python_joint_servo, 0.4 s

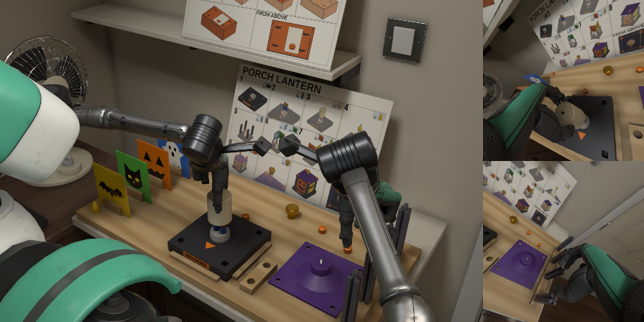R joints 77 75 -54 120 -112 81 -135, 493 -292 1045, -1 0 -100, 100 -6 -1, 40, tips 15 19 124, 24 74 125, 6 74 125, -10 40 66, -22 39 60. L joints 97 18 -87 100 56 -108 111, 506 9 980, 1 0 -100, -82 -58 0, 44, tips 15 -15 124, 24 -74 125, 6 -74 125, -10 -42 56, -22 -42 51. Torso joints 242. Base. Camera -119 -508 1556, 69 51 -52, 59 -81 0
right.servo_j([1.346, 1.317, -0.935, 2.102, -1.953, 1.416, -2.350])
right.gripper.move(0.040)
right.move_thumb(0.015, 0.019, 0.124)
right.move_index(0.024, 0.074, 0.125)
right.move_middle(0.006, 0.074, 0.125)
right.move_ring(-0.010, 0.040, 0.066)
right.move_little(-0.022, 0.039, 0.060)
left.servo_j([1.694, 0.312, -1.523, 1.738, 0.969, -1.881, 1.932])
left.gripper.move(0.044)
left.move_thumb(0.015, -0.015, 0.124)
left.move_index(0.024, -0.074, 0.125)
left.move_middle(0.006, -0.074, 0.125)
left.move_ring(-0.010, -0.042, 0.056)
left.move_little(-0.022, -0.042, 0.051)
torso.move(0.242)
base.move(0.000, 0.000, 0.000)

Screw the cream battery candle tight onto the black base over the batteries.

right.servo_j([1.349, 1.316, -0.933, 2.102, -1.951, 1.420, -2.351])
right.gripper.move(0.039)
right.move_little(-0.021, 0.039, 0.060)
left.servo_j([1.745, 0.311, -1.628, 1.739, 1.016, -1.799, 1.987])
left.gripper.move(0.029)
left.move_thumb(0.016, -0.033, 0.121)
left.move_index(0.023, -0.065, 0.124)
left.move_middle(0.006, -0.065, 0.123)
left.move_ring(-0.011, -0.042, 0.056)
torso.move(0.240)
